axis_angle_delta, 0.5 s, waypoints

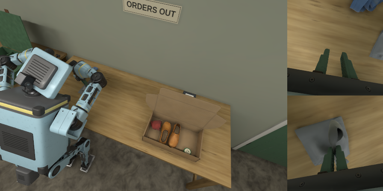R 504 -59 82, -4 -30 -95, -14 -94 30, 7. L 507 187 142, -1 0 -100, -9 -100 0, 28. Base. Camera -200 -740 1071, 60 11 -79, 26 -96 6

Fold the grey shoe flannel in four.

right position: 0.9 3.4 -3.2; rotation: -0.94 0.15 0.31 5.9; gripper: 0.6
left position: 0.2 1.6 0.2
base: 0.0 0.0 0.0
